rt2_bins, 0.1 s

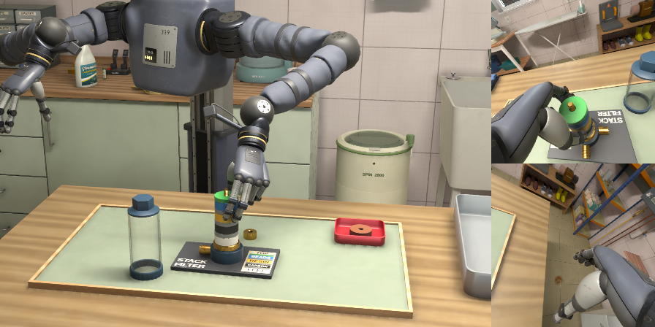R 594 7 241, 0 0 -100, 100 0 0, 96, tips 15 -12 123, 21 106 124, 4 106 125, -13 107 122, -28 104 102. L 525 543 127, 28 -20 -94, -69 -72 -5, 48, tips 15 -14 124, 24 -77 125, 6 -78 125, -10 -42 56, -22 -41 51. Base. Camera 1605 1353 693, -77 -55 -33, -58 81 0

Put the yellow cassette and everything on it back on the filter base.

0 128 128 128 128 128 128 0 128 128 128 128 128 128 128 128 128 128 128 128 128 128 128 119 136 131 128 128 128 95 128 127 128 128 128 128 128 129 128 128 128 132 128 128 132 128 128 128
